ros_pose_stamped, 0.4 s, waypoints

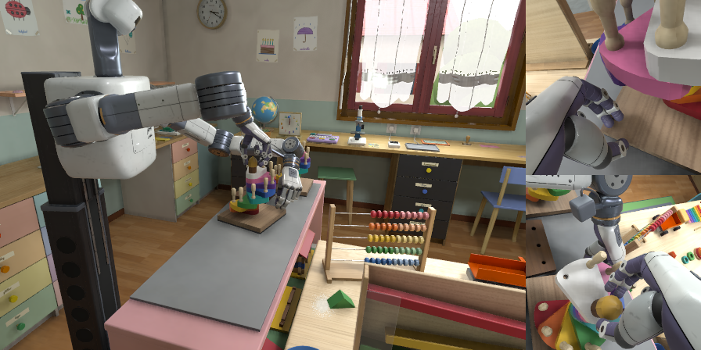R 449 108 1017, -16 -6 -99, 93 31 -17, 35, tips 14 22 124, 24 71 125, 6 71 126, -10 40 66, -21 39 59. L 540 149 849, -33 -10 -94, -25 97 -2, 21, tips 15 -28 124, 23 -65 125, 6 -64 125, -10 -40 66, -22 -39 60. Base. Camera 513 -939 1322, -3 95 -32, 100 3 1
right_pose: {position: {x: 0.4492, y: 0.1084, z: 1.0172}, orientation: {x: -0.582, y: -0.808, z: 0.070, w: 0.049}}
right_gripper: {position: 0.0347}
right_thumb: {thumb_x: 0.0144, thumb_y: 0.0217, thumb_z: 0.1243}
right_index: {index_x: 0.0239, index_y: 0.0714, index_z: 0.1249}
right_middle: {middle_x: 0.0060, middle_y: 0.0714, middle_z: 0.1256}
right_ring: {ring_x: -0.0097, ring_y: 0.0403, ring_z: 0.0658}
right_little: {little_x: -0.0215, little_y: 0.0394, little_z: 0.0591}
left_pose: {position: {x: 0.5399, y: 0.1489, z: 0.8488}, orientation: {x: 0.122, y: -0.977, z: 0.029, w: 0.170}}
left_gripper: {position: 0.0215}
left_thumb: {thumb_x: 0.0147, thumb_y: -0.0282, thumb_z: 0.1244}
left_index: {index_x: 0.0235, index_y: -0.0650, index_z: 0.1252}
left_middle: {middle_x: 0.0059, middle_y: -0.0644, middle_z: 0.1250}
left_ring: {ring_x: -0.0100, ring_y: -0.0401, ring_z: 0.0662}
left_little: {little_x: -0.0216, little_y: -0.0388, little_z: 0.0598}
base: {forward: 0.0000, left: 0.0000, turn_left: 0.000}

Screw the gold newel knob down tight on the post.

right_pose: {position: {x: 0.4507, y: 0.1077, z: 1.0168}, orientation: {x: -0.586, y: -0.806, z: 0.070, w: 0.051}}
right_gripper: {position: 0.0250}
right_thumb: {thumb_x: 0.0148, thumb_y: 0.0225, thumb_z: 0.1245}
right_index: {index_x: 0.0239, index_y: 0.0624, index_z: 0.1258}
right_middle: {middle_x: 0.0060, middle_y: 0.0629, middle_z: 0.1256}
right_ring: {ring_x: -0.0097, ring_y: 0.0403, ring_z: 0.0654}
right_little: {little_x: -0.0211, little_y: 0.0394, little_z: 0.0589}
left_pose: {position: {x: 0.5407, y: 0.1504, z: 0.8445}, orientation: {x: 0.121, y: -0.978, z: 0.027, w: 0.169}}
left_gripper: {position: 0.0222}
left_thumb: {thumb_x: 0.0143, thumb_y: -0.0281, thumb_z: 0.1244}
left_index: {index_x: 0.0234, index_y: -0.0652, index_z: 0.1252}
left_middle: {middle_x: 0.0056, middle_y: -0.0670, middle_z: 0.1267}
left_ring: {ring_x: -0.0101, ring_y: -0.0403, ring_z: 0.0654}
left_little: {little_x: -0.0212, little_y: -0.0393, little_z: 0.0594}
base: {forward: 0.0001, left: 0.0000, turn_left: 0.000}
